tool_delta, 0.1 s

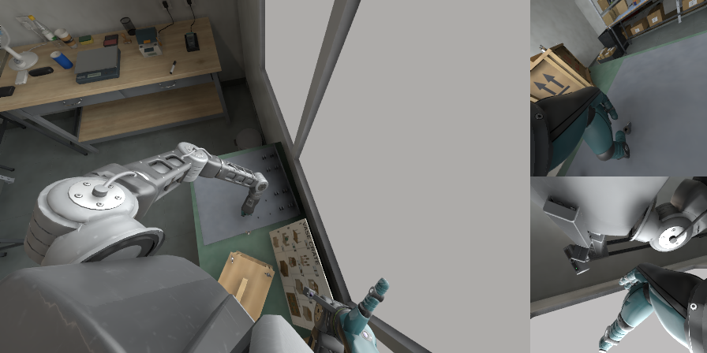R 181 307 -103, 33 -72 62, -31 -70 -65, 96, tips 15 -12 123, 21 106 124, 4 106 125, -13 107 122. L -90 982 190, 2 100 -1, 48 0 88, 14, tips 17 -27 106, 17 -67 108, 7 -43 74, -10 -40 66. Base. Head 45 69. Camera 1013, 0 93 36, 100 0 0

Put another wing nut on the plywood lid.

R500500500t500500500i500500500m500500500r500500500 L504500513500501516501t500500500i500499500m500500500r500500500 B500500500 E500500
